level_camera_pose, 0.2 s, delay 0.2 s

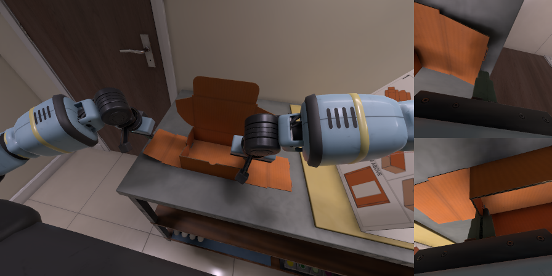R 133 418 308, 11 90 42, -97 0 25, 2. L -213 424 408, 9 91 40, -97 -1 24, 0. Base. Head 13 47. Camera 1288, 0 73 68, 100 0 0
R533604327511590542403500525002 L447606352509591540403499524000 B500500500 E500500

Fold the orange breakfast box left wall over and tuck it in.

R533606327511590541403500525000 L454592350510591540403500525000
